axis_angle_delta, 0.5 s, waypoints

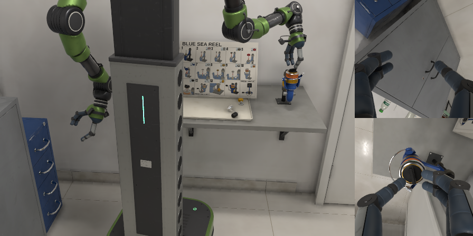R 402 -532 1006, 5 -1 -100, 85 52 4, 27, tips 0 -23 145, 12 21 146, -12 21 146. L -82 340 784, -23 66 -71, -54 -70 -47, 72, tips 0 45 145, 12 -44 146, -12 -44 146. Base. Camera -1352 -449 1567, 86 23 -45, 26 -97 0

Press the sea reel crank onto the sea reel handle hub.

right position: -1.5 6.8 -1.6; rotation: 0.00 0.06 1.00 10.1; gripper: 2.7; thumb: 0.0 0.0 0.0; index: 0.0 0.0 0.0; middle: 0.0 0.1 0.0
left position: 0.0 0.0 0.0; gripper: 7.3; thumb: 0.0 0.0 0.0; index: 0.0 0.0 0.0; middle: 0.0 0.0 0.0
base: 0.0 0.0 0.0
